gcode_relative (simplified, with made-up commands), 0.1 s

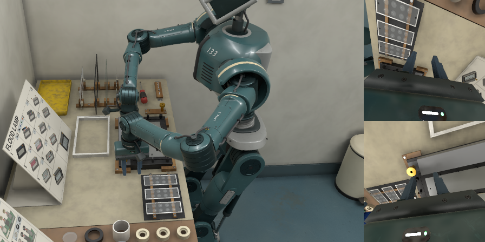R 404 57 108, 0 0 -100, -1 -100 0, 44. L 400 243 129, 0 0 -100, 100 9 0, 40. Base. Camera 428 1299 1124, -14 -79 -59, -99 13 7

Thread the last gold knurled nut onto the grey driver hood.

T1 G91 G1 X-9.8 Y-20.5 Z-1.2
T2 G91 G1 X3.0 Y-23.0 Z-3.3 A0.1 B0.0 C-2.2 S39.7
